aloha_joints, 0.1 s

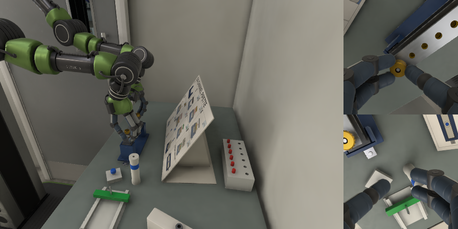R joints -8 40 45 13 -110 28, 667 -131 154, 20 -7 -98, 93 -30 21, 24, tips 0 -21 146, 12 20 147, -12 20 146. L joints -12 37 47 27 -103 56, 635 70 135, 10 8 -99, -73 -67 -13, 10, tips 0 13 145, 12 -15 147, -12 -13 145. Torso joints 826. Base. Camera 885 -650 533, -12 87 -47, 99 14 2
[-0.206, 0.648, 0.817, 0.469, -1.790, 0.970, 0.08, 0.000, 0.013, 0.145, 0.012, -0.015, 0.147, -0.012, -0.013, 0.145, -0.136, 0.703, 0.783, 0.218, -1.918, 0.482, 0.19, 0.000, -0.021, 0.146, 0.012, 0.020, 0.147, -0.012, 0.020, 0.146, 0.826, 0.000, 0.000, 0.000]

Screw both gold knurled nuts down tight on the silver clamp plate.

[-0.243, 0.740, 0.649, 0.185, -1.932, 0.345, 0.00, 0.000, 0.009, 0.143, 0.012, -0.008, 0.144, -0.012, -0.009, 0.144, -0.155, 0.714, 0.762, -0.083, -1.954, -0.178, 0.18, 0.000, -0.021, 0.146, 0.012, 0.019, 0.147, -0.012, 0.019, 0.146, 0.826, 0.000, 0.000, 0.000]
